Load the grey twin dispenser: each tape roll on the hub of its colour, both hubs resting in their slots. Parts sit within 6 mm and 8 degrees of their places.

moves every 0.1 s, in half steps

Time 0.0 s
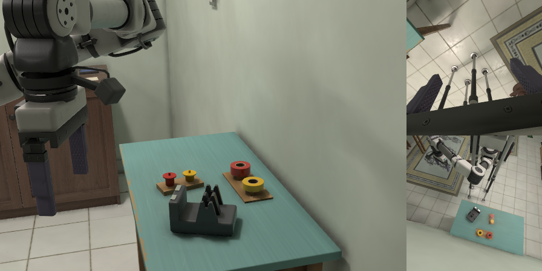C520 R453575395501600500490500401110e468530483

hold
hold
R504502500498498498500
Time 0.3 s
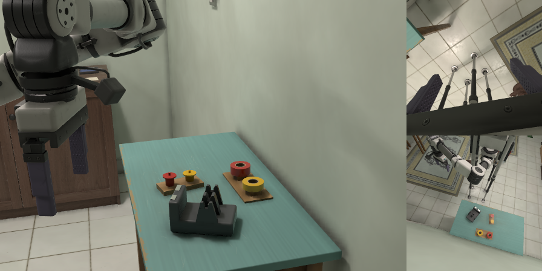C520 R453575395501600500490500401110e468530483

R512504497496498494500
R520504497493496492500
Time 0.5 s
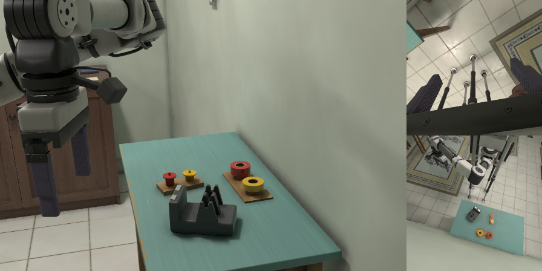C520 R455576395504600498491498400110e468530484

R526506496489494489500
R534506496487492485500e496498524
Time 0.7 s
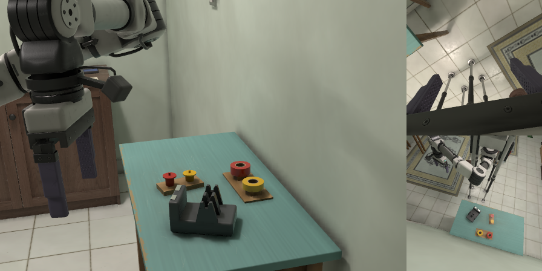C520 R457576394506600495493496400110e468530485

R540506495485492481500e494496528
R548506493481490479500e492496535
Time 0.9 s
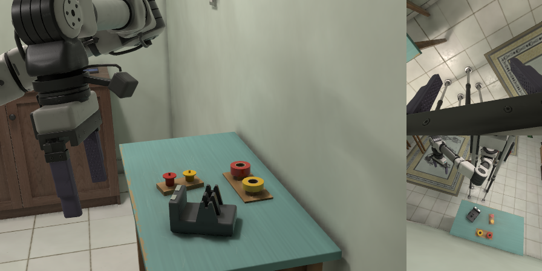C520 R462577394515598489495489401110e468530488

R554504493476490475500e490498539
R558498494474492474500e489498545
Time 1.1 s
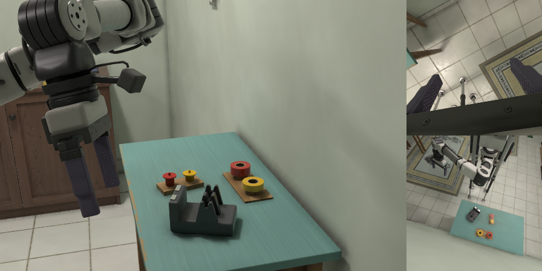C520 R468577393524595481498481402110e467529492

R562492496474494470500e487498547
R562488498472494468500e483496551
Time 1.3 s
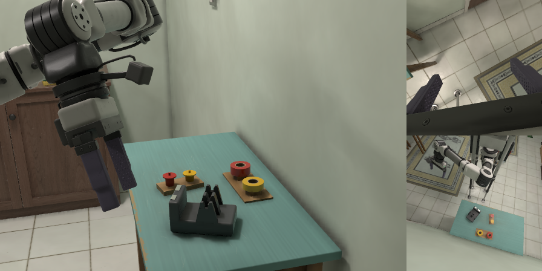C520 R474576393534590473497473404110e465529497

R560482498470496464500e482500555
R556472500467500462500e478500560
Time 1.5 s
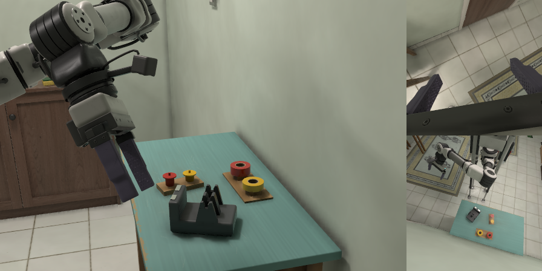C520 R480574392545582464494463407110e464529502

R550464501467506462500e474500564
R540458503467510460500e470498566
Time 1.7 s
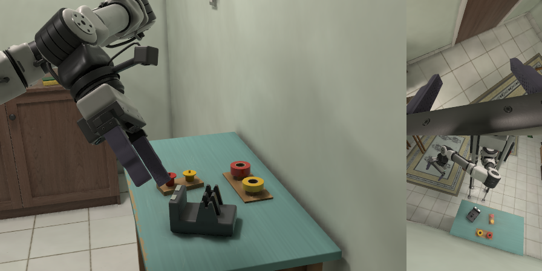C520 R485570393554570454486454412110e461529508

R528454504467514460500e466500566
R512448503465518460500e462502567
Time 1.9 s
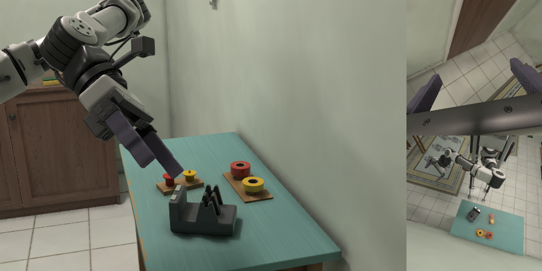C520 R487565393561556444474447419110e458529515

R496438498463522462500e458500563
R477422487458526467500e460498557
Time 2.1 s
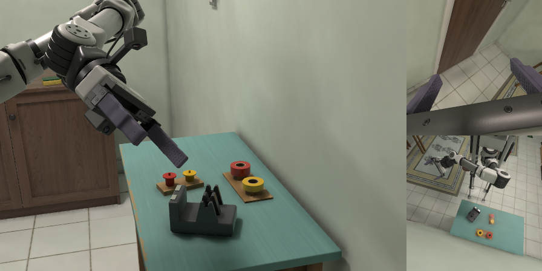C520 R486559393562540432461441429110e454529521

R462404476450532475500e461500551
R446390469445538488500e467502542
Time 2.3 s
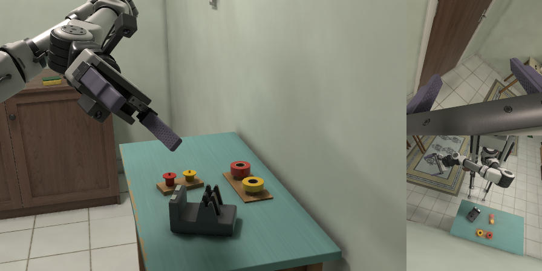C520 R481549390555523420449433446110e449528526

R430388470448544497500e470502536
R423400483456550503500e468502538
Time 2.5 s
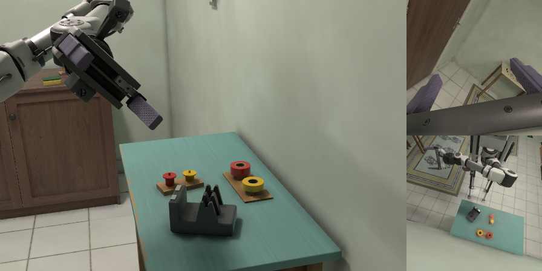C520 R474537387541508409442426467110e446528530

R437432510472546502500e459504545
R477474552492530495500e440508560
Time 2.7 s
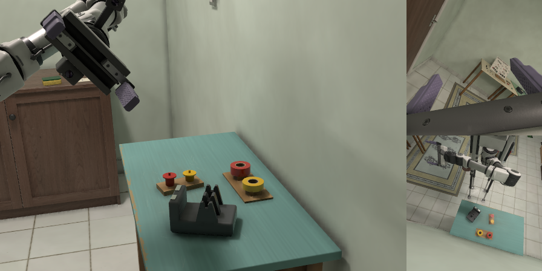C520 R468532389527501404438424482110e442528534

R530516592509508485500e416508572
R566544620519490481500
